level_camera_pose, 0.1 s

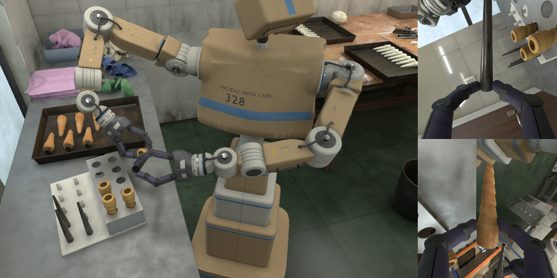R -212 695 780, 69 69 -21, 72 -64 26, 26, tips 0 -21 146, 0 21 146. L -187 615 622, -99 11 1, 10 93 -35, 15, tips 0 14 146, 0 -17 146. Base. Camera 863, 0 63 77, 100 0 0
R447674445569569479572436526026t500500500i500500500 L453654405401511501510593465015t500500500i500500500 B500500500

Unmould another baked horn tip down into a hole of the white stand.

R445675442562569462579446530011t500505499i500493498 L453654405401510501510593466000t500493498i500509497
